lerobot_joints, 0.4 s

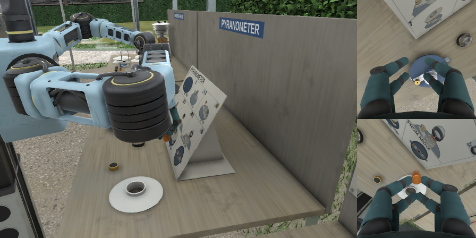R joints 94 63 -88 131 -85 93 -54, 360 -200 158, 0 -1 -100, 53 -85 1, 13, tips 19 -14 130, 19 15 131, -19 5 127, -19 -5 127. L joints 117 47 -119 106 -75 77 -87, 463 200 150, 0 0 -100, -76 -65 0, 30, tips 19 24 131, 19 -23 131, -19 -23 131, -19 23 131. Torso joints 722. Base. Camera 120 -827 498, 39 83 -41, 90 -44 -3
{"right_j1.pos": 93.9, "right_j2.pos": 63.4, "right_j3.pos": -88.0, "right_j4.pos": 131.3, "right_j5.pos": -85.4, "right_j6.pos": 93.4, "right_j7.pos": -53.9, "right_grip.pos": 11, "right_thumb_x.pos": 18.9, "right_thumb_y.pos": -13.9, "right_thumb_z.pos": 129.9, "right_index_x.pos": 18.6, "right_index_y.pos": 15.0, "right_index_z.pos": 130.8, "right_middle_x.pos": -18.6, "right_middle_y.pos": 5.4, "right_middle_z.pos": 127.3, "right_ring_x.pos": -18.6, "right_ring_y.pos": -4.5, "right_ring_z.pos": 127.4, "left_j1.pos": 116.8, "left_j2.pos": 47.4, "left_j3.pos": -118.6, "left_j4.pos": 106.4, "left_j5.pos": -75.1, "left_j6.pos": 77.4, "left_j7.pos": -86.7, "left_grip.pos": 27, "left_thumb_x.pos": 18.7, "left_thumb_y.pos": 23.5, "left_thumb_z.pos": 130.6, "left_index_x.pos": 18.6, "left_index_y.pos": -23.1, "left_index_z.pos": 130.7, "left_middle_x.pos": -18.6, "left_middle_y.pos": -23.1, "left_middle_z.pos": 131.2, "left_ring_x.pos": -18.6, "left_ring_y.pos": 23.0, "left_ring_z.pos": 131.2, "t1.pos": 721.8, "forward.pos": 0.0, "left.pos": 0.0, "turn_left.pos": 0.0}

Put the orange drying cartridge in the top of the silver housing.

{"right_j1.pos": 96.2, "right_j2.pos": 45.1, "right_j3.pos": -87.6, "right_j4.pos": 121.7, "right_j5.pos": -82.7, "right_j6.pos": 93.5, "right_j7.pos": -45.1, "right_grip.pos": 0, "right_thumb_x.pos": 17.9, "right_thumb_y.pos": 7.1, "right_thumb_z.pos": 118.9, "right_index_x.pos": 19.6, "right_index_y.pos": -21.0, "right_index_z.pos": 105.8, "right_middle_x.pos": -18.6, "right_middle_y.pos": -19.4, "right_middle_z.pos": 110.4, "right_ring_x.pos": -18.6, "right_ring_y.pos": 20.2, "right_ring_z.pos": 109.7, "left_j1.pos": 116.8, "left_j2.pos": 47.5, "left_j3.pos": -118.6, "left_j4.pos": 106.6, "left_j5.pos": -75.1, "left_j6.pos": 77.4, "left_j7.pos": -86.6, "left_grip.pos": 27, "left_thumb_x.pos": 18.6, "left_thumb_y.pos": 22.8, "left_thumb_z.pos": 130.6, "left_index_x.pos": 18.6, "left_index_y.pos": -22.8, "left_index_z.pos": 130.7, "left_middle_x.pos": -18.6, "left_middle_y.pos": -23.4, "left_middle_z.pos": 131.3, "left_ring_x.pos": -18.6, "left_ring_y.pos": 23.4, "left_ring_z.pos": 131.2, "t1.pos": 721.7, "forward.pos": 0.0, "left.pos": 0.2, "turn_left.pos": 0.0}
